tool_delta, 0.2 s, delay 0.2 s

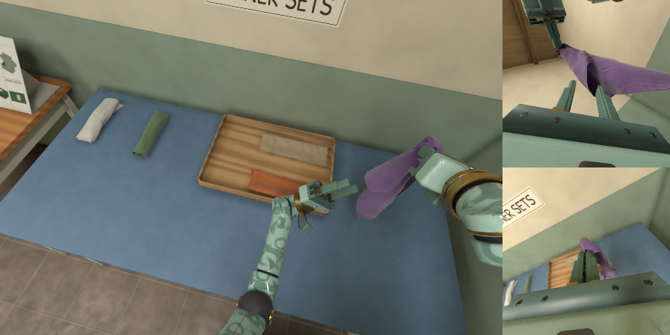R 339 356 262, 20 50 84, 93 19 -33, 2. L 287 570 307, 69 -73 1, 73 69 2, 38. Base. Camera 874, 4 85 53, 100 -5 0

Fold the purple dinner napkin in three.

R500500500500500500502 L506499519500500500497 B500500500
